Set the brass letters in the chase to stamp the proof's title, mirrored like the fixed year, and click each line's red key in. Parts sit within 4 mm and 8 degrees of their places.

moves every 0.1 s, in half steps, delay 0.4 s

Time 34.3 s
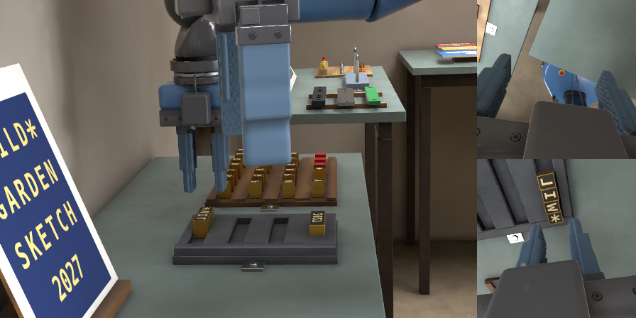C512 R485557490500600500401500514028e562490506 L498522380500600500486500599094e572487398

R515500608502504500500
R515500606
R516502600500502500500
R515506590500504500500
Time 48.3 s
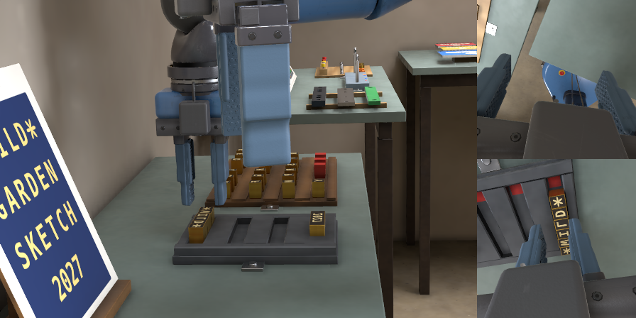C512 R485558476499600500401499513028e561489502 L498522380500600500486500599094e572487398

R531502589
R531502589
R527502583
R524506574
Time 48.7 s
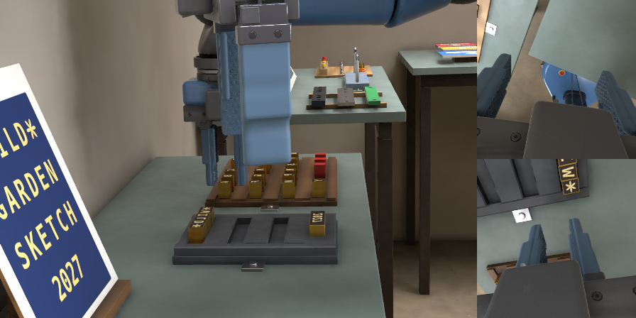C512 R492557497499600499401499513028e571493511 L498522380500600500486500599094e572487398

R520514556
R513518537
R507512519
hold
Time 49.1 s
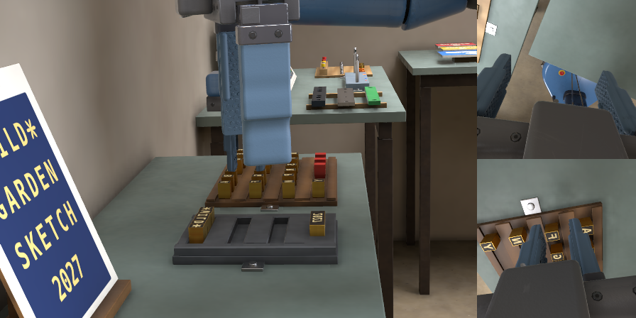C512 R498558516499600499401499513028e579495515 L498522380500600500486500599094e572487398

hold
R500510498
R500520498
R500518498
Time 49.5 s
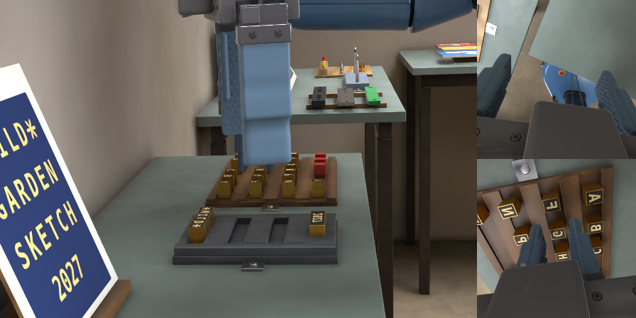C512 R501561525500600500401500513028e581496517 L498522380500600500486500599094e572487398

R500514500500500500472
R500510500
hold
R500500500
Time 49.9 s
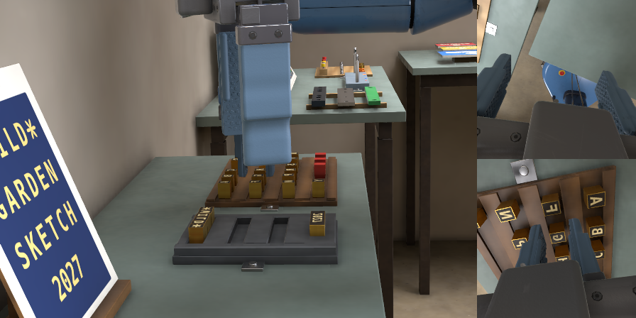C512 R501563525500600500401500513028e581496517 L498522380500600500486500599094e572487398

hold
R502500500
hold
R500500500
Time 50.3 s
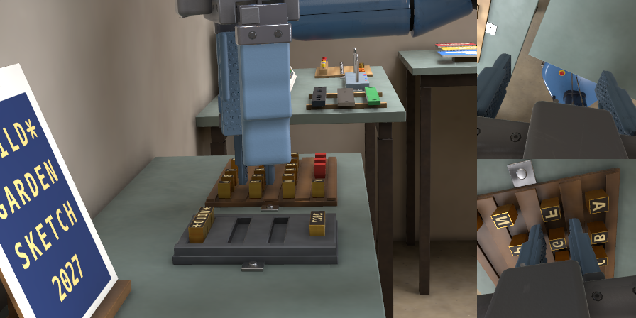C512 R501566525500600500401500513028e580496517 L498522380500600500486500599094e572487398

hold
hold
hold
hold
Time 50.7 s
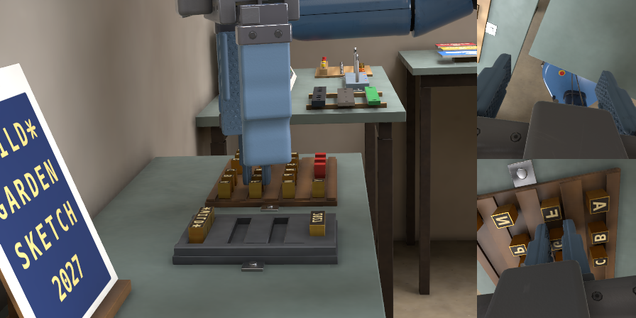C512 R501566525500600500401500513016e580496517 L498522380500600500486500599094e572487398

R500502500
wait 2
R500482500
R498460494
R496450472
R494454445
R490470421
R488488407
R486498401
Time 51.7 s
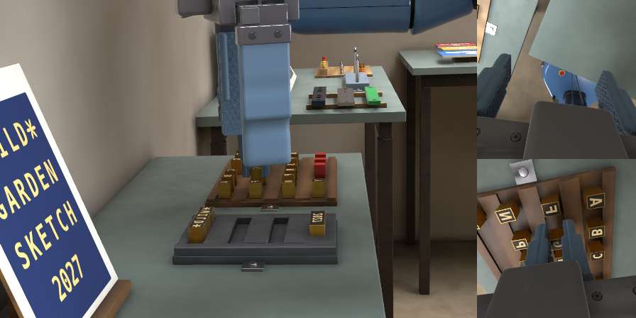C512 R501561524499600500401499513016e581496517 L498522380500600500486500599094e572487398

R484500398
R486502405
R489504415
R491510435
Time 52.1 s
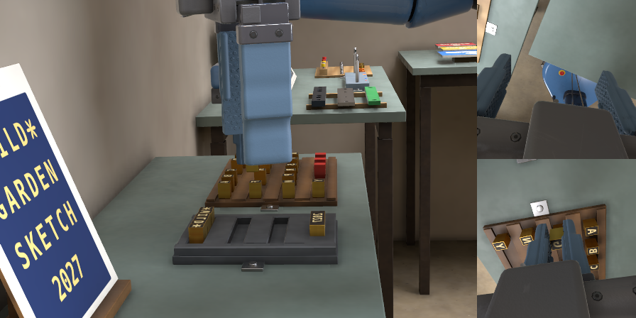C512 R499555508500600500401500513016e579496514 L498522380500600500486500599094e572487398

R494514455
R498510478
hold
hold
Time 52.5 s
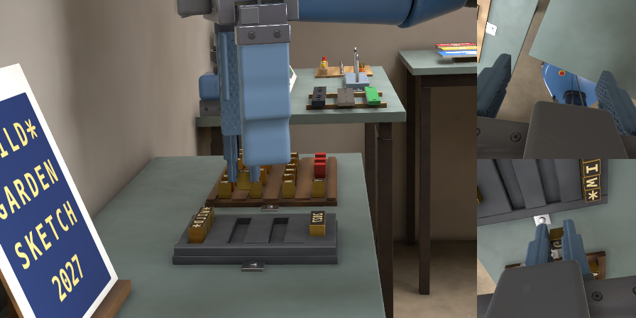C512 R496556487500600500401500513016e574494508 L498522380500600500486500599094e572487398

hold
hold
R500516500
R500530502
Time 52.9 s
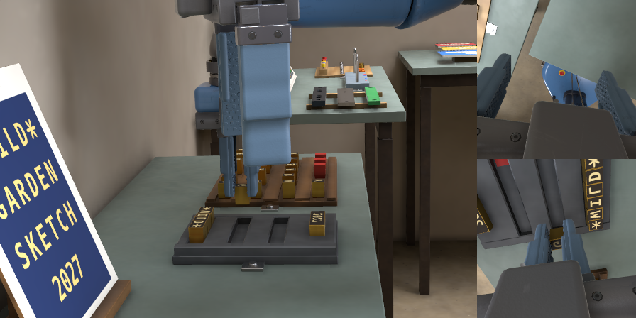C512 R496558481500600500401500513016e572493506 L498522380500600500486500599094e572487398

R500528502
R500520502
R502514502
R502510502500500500512
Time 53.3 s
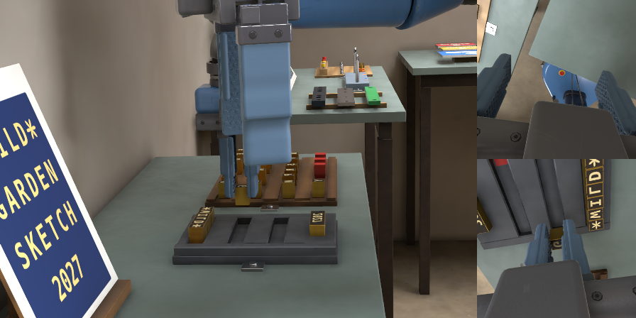C512 R496559481500600500401500513016e571493506 L498522380500600500486500599094e572487398

R502506500
hold
hold
hold
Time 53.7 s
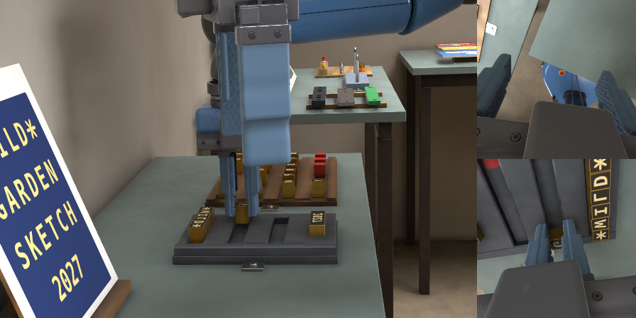C512 R496564482500600500401500513016e571493506 L498522380500600500486500599094e572487398

hold
hold
hold
R500482504
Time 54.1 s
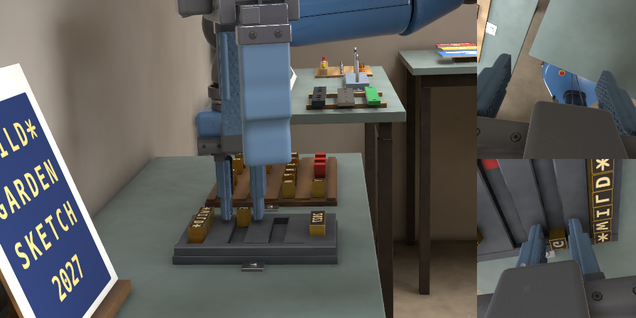C512 R496565482500600500401500513028e571493506 L498522380500600500486500599094e572487398

R499464512
R495464538
R488472569
R485484591
R484496601
R484504599
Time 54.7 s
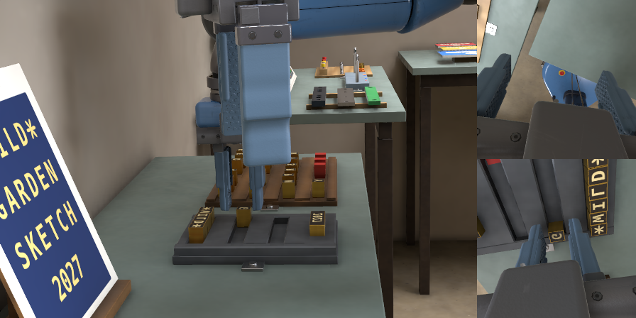C512 R496561483500600500401500513028e572493507 L498522380500600500486500599094e572487398

R485506589
R488512567
R492518546
R496512522
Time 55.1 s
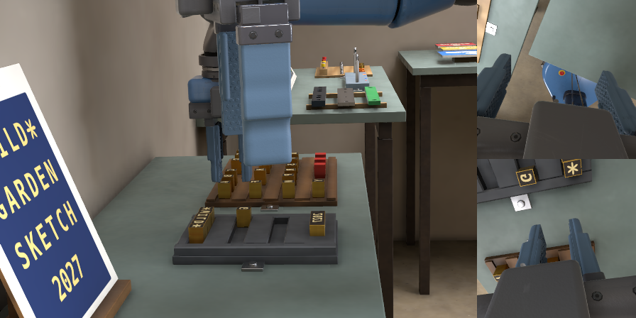C512 R492557501500600500401500513028e572493512 L498522380500600500486500599094e572487398

hold
hold
hold
hold
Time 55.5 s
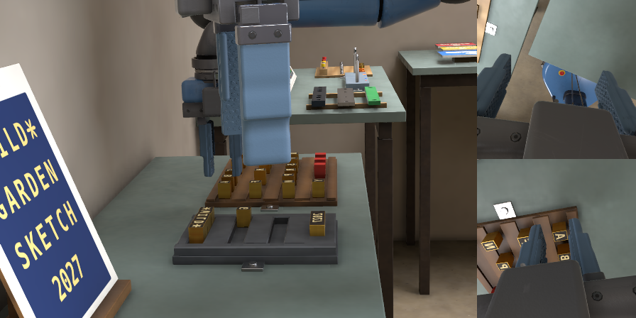C512 R489560517500600499401500513028e569493516 L498522380500600500486500599094e572487398

R502512500
R502522500
R502520500
R500514500500500500472
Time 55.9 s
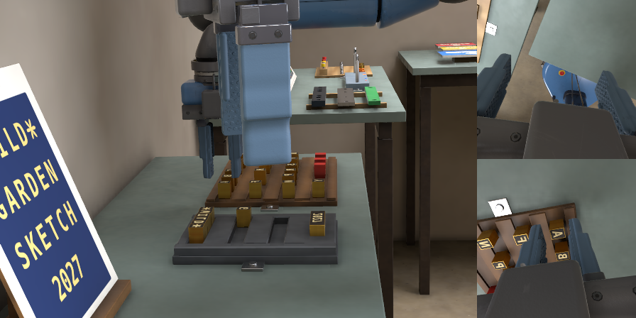C512 R489561517500600500401500513028e569493516 L498522380500600500486500599094e572487398

R500508500
R500504500
hold
hold
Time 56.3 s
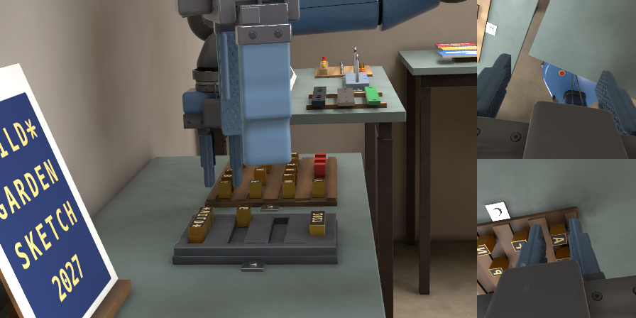C512 R490564517500600500401500513028e569493516 L498522380500600500486500599094e572487398

hold
hold
hold
R500482500
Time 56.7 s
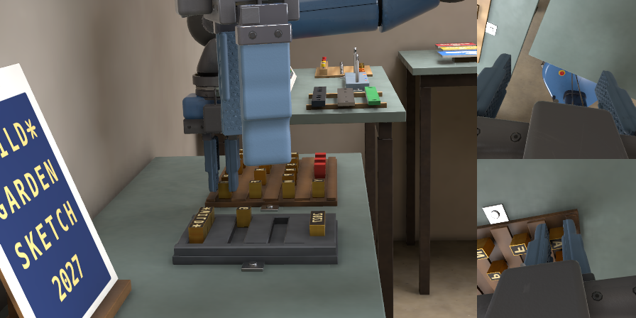C512 R489566517500600500401500513016e568492516 L498522380500600500486500599094e572487398

R502462496
R504450478
R508452454
R510468431
R511486413
R512496407
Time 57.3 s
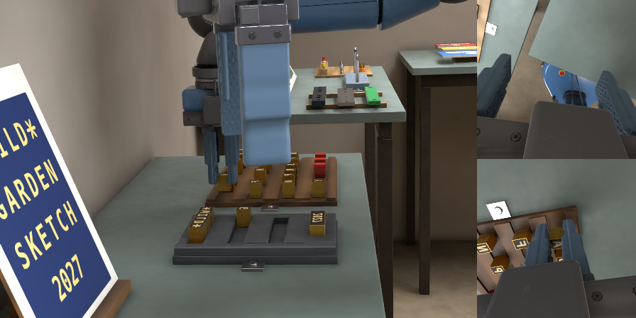C512 R490562517500600500401500513016e569493516 L498522380500600500486500599094e572487398

R514500407
R513504413
R511506421
R507510440
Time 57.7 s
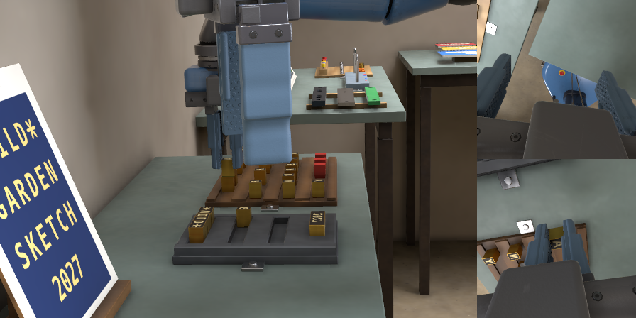C512 R492554503500600500401500513016e571493512 L498522380500600500486500599094e572487398

R505514460
R504510480
hold
hold
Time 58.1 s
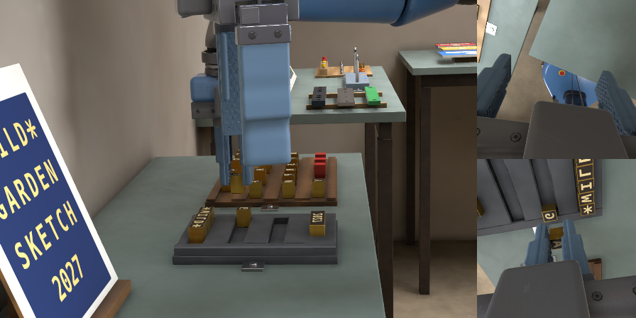C512 R495555483500600500401500513016e571493507 L498522380500600500486500599094e572487398

hold
hold
R500516500
R500530500
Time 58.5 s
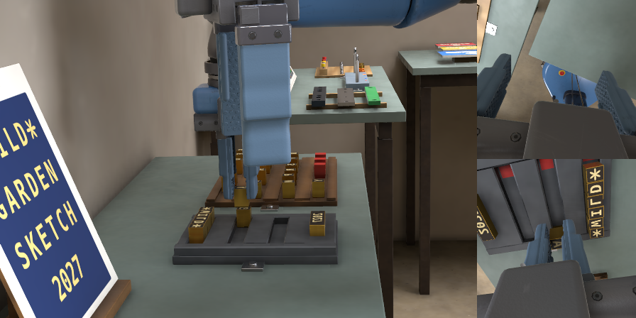C512 R495557478500600500401500513016e570493505 L498522380500600500486500599094e572487398

R500530500
R498522500
R500514502
R502508502500500500512
